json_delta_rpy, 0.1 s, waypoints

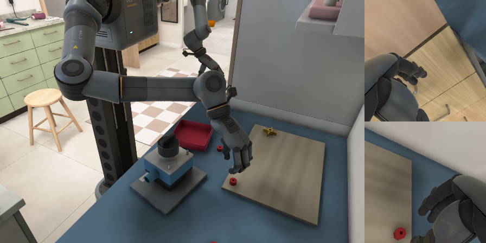R 632 -331 101, -1 0 -100, 88 -48 -1, 32, tips 17 23 124, 26 71 125, 6 71 125, -15 70 121. L 345 236 47, 1 0 -100, -100 0 -1, 96, tips 17 13 122, 29 -106 123, 6 -107 125, -18 -107 121. Camera 727 -861 580, -36 75 -56, 90 44 1

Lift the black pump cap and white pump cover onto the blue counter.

{"right": {"position": {"x": -24.8, "y": -11.3, "z": 44.9}, "rotation": {"roll": -0.3, "pitch": 0.0, "yaw": -0.4}, "grip": 0.34, "thumb": {"thumb_x": 0.1, "thumb_y": 0.0, "thumb_z": 0.0}, "index": {"index_x": -0.1, "index_y": -0.2, "index_z": 0.0}, "middle": {"middle_x": 0.0, "middle_y": 0.1, "middle_z": 0.0}, "ring": {"ring_x": 0.0, "ring_y": 0.1, "ring_z": 0.0}}, "left": {"position": {"x": 0.2, "y": -1.3, "z": 0.1}, "rotation": {"roll": 0.0, "pitch": 0.0, "yaw": -0.2}}}
